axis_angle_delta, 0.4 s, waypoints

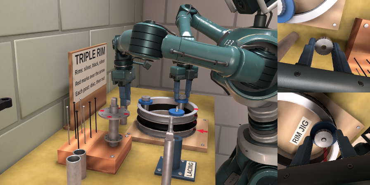R 270 -70 132, 0 0 -100, -68 -73 0, 48. L 459 96 135, -8 1 -100, 6 100 1, 33. Base. Camera 176 1013 456, 24 -93 -29, -96 -26 4

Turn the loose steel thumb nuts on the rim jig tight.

right position: 0.1 0.0 0.0; rotation: 0.00 0.00 1.00 11.1
left position: 0.0 0.0 0.0; gripper: 0.0
base: 0.0 0.0 0.0
